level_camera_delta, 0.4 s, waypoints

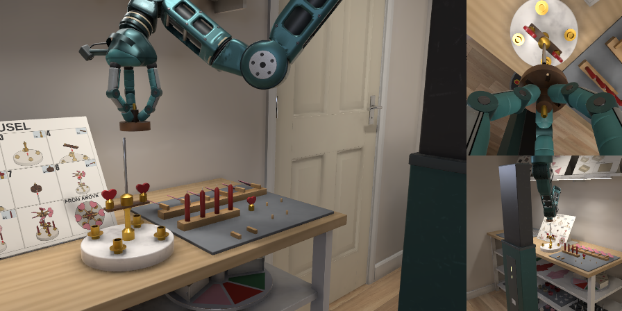R -195 69 811, 2 100 0, 60 -1 80, 11, tips 0 -14 152, 11 7 152, -12 7 152. Base. Camera 1162, 0 18 98, 100 0 0

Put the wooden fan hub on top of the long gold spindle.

R496501500500499501489t500508497i489493494m509495495 B500500500
